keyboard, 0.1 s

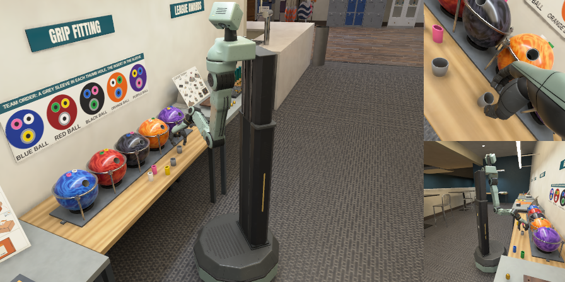R -270 1035 1901, 0 100 0, -100 0 10, 52, tips 19 20 149, 31 92 150, 8 91 150, -13 48 80. Base. Camera 1100, -2 48 88, 100 4 0

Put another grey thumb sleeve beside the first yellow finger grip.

> f7 x7 thumb 0 3 0 index 0 -3 0 middle 0 -3 0
